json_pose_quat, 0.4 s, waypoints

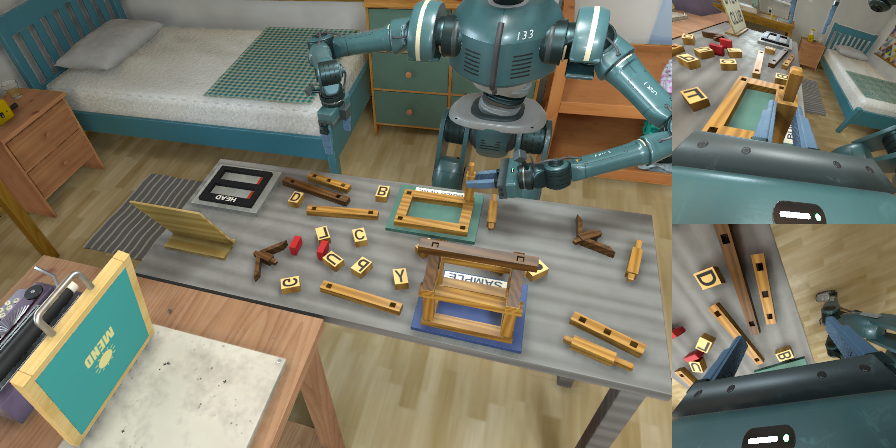R 351 -393 162, 0 0 -100, -100 8 0, 110. L 379 2 108, 5 -97 -25, -100 -5 0, 22. Base. Camera 1416 146 1001, -62 -35 -70, -38 92 -12
{"right": {"position": [0.351, -0.393, 0.162], "rotation": [0.001, 0.680, -0.733, -0.002], "gripper": 0.110}, "left": {"position": [0.379, 0.002, 0.108], "rotation": [0.420, 0.575, -0.544, 0.443], "gripper": 0.022}, "base": [0.000, 0.000, 0.000]}

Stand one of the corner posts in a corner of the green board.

{"right": {"position": [0.351, -0.393, 0.161]}, "left": {"position": [0.379, 0.003, 0.097], "gripper": 0.000}}
